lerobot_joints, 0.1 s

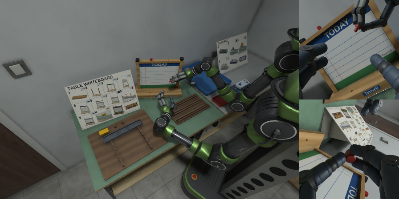R joints -6 6 126 11 -93 -59, 584 -52 209, 59 75 -30, -23 51 83, 5, tips 0 -12 145, 12 9 146, -12 10 146. L joints 7 1 98 81 -90 -34, 564 55 164, 58 -75 30, -48 -62 -61, 64, tips 0 41 146, 12 -40 147, -12 -40 147. Torso joints 539. Base. Camera 233 686 874, 41 -55 -73, -80 -61 1
{"right_j1.pos": -5.9, "right_j2.pos": 6.0, "right_j3.pos": 126.2, "right_j4.pos": 10.7, "right_j5.pos": -92.8, "right_j6.pos": -59.0, "right_grip.pos": 4, "right_thumb_x.pos": 0.0, "right_thumb_y.pos": -12.5, "right_thumb_z.pos": 144.6, "right_index_x.pos": 11.5, "right_index_y.pos": 9.4, "right_index_z.pos": 146.1, "right_middle_x.pos": -11.5, "right_middle_y.pos": 10.0, "right_middle_z.pos": 146.5, "left_j1.pos": 6.8, "left_j2.pos": 1.1, "left_j3.pos": 97.5, "left_j4.pos": 80.6, "left_j5.pos": -90.3, "left_j6.pos": -33.9, "left_grip.pos": 51, "left_thumb_x.pos": 0.0, "left_thumb_y.pos": 41.2, "left_thumb_z.pos": 145.5, "left_index_x.pos": 11.5, "left_index_y.pos": -40.2, "left_index_z.pos": 146.6, "left_middle_x.pos": -11.5, "left_middle_y.pos": -39.9, "left_middle_z.pos": 146.5, "t1.pos": 539.1, "forward.pos": 0.0, "left.pos": 0.0, "turn_left.pos": 0.0}

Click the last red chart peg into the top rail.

{"right_j1.pos": -6.5, "right_j2.pos": 11.3, "right_j3.pos": 127.6, "right_j4.pos": 6.3, "right_j5.pos": -95.3, "right_j6.pos": -73.5, "right_grip.pos": 0, "right_thumb_x.pos": 0.0, "right_thumb_y.pos": -5.7, "right_thumb_z.pos": 141.9, "right_index_x.pos": 11.5, "right_index_y.pos": 3.8, "right_index_z.pos": 144.1, "right_middle_x.pos": -11.5, "right_middle_y.pos": 3.2, "right_middle_z.pos": 143.6, "left_j1.pos": 6.1, "left_j2.pos": 6.0, "left_j3.pos": 96.1, "left_j4.pos": 75.6, "left_j5.pos": -90.0, "left_j6.pos": -48.4, "left_grip.pos": 51, "left_thumb_x.pos": 0.0, "left_thumb_y.pos": 41.7, "left_thumb_z.pos": 145.5, "left_index_x.pos": 11.5, "left_index_y.pos": -40.6, "left_index_z.pos": 146.6, "left_middle_x.pos": -11.5, "left_middle_y.pos": -40.1, "left_middle_z.pos": 146.5, "t1.pos": 539.1, "forward.pos": 0.0, "left.pos": -0.1, "turn_left.pos": 0.0}
